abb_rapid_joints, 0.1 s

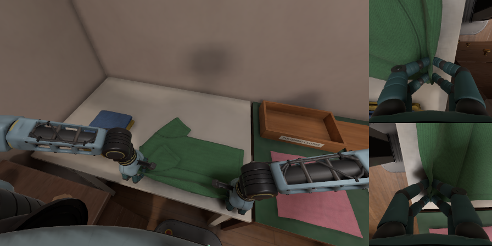R joints 95 37 -128 135 65 -63 105, 278 -117 21, 2 0 -100, 100 -3 2, 0, tips 19 -8 131, 19 8 132, -19 8 132, -19 -8 132. L joints 89 75 -125 140 60 -67 69, 287 244 21, 2 0 -100, -100 3 -2, 0, tips 18 9 128, 19 -7 128, -19 -8 129, -19 8 128. Torso joints 678. Base. Head 14 52. Camera 126 19 592, 60 15 -78, 25 -97 0
T_ROB_R: MoveAbsJ [95.0,36.9,-127.9,135.0,65.0,-63.4,104.7], vmax, fine, tool0;
T_ROB_R: g_MoveTo 0.0;
T_ROB_R: Set_thumb [18.8,-7.9,131.4];
T_ROB_R: Set_index [18.6,7.7,131.8];
T_ROB_R: Set_middle [-18.6,8.3,131.6];
T_ROB_R: Set_ring [-18.6,-8.2,131.6];
T_ROB_L: MoveAbsJ [89.3,75.3,-125.0,139.6,59.8,-67.3,69.0], vmax, fine, tool0;
T_ROB_L: g_MoveTo 0.0;
T_ROB_L: Set_thumb [18.2,9.1,128.0];
T_ROB_L: Set_index [18.6,-7.1,127.8];
T_ROB_L: Set_middle [-18.6,-8.4,128.5];
T_ROB_L: Set_ring [-18.6,8.2,128.2];
Set_torso [678.4];
Set_base [0.0,0.0,0.0];
Set_head [14.3,51.5];

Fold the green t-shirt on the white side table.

T_ROB_R: MoveAbsJ [94.4,37.3,-127.7,134.6,68.1,-62.7,102.5], vmax, fine, tool0;
T_ROB_R: Set_thumb [18.7,20.3,113.7];
T_ROB_R: Set_index [18.6,-30.9,102.1];
T_ROB_R: Set_middle [-18.6,-30.7,101.7];
T_ROB_R: Set_ring [-18.6,29.8,102.6];
T_ROB_L: MoveAbsJ [89.0,74.5,-124.9,138.8,63.0,-68.2,68.0], vmax, fine, tool0;
T_ROB_L: Set_thumb [18.2,-8.9,119.0];
T_ROB_L: Set_index [18.6,18.9,110.8];
T_ROB_L: Set_middle [-18.6,19.6,110.5];
T_ROB_L: Set_ring [-18.6,-19.8,110.2];
Set_base [-0.1,0.0,0.0];
